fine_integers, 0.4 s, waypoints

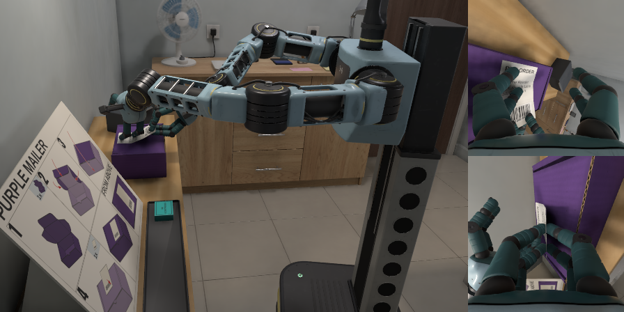R 637 92 107, 83 23 -50, -48 -14 -87, 0, tips 19 -5 130, 19 6 130, -19 6 130, -19 -5 131. L 721 105 130, 51 -60 -62, 41 -46 79, 80, tips 19 48 131, 19 -48 131, -19 -48 131, -19 48 131. Base. Camera 335 1143 535, 6 -90 -43, -100 -8 4
63699,9189,10724,-17496,13229,-7697,0,1854,-532,13010,1857,584,13031,-1857,631,13028,-1857,-491,13083,72125,10544,12972,21204,7907,3740,7990,1855,4809,13133,1857,-4801,13109,-1857,-4756,13111,-1857,4828,13103,0,0,0

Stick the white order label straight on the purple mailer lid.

63735,9216,10662,-17503,13235,-7698,7,1854,-858,13028,1857,943,13048,-1857,969,13040,-1857,-807,13089,72081,10561,11331,21184,7931,3789,8004,1856,4820,13133,1857,-4819,13108,-1857,-4982,13116,-1857,4824,13158,3,3,-4
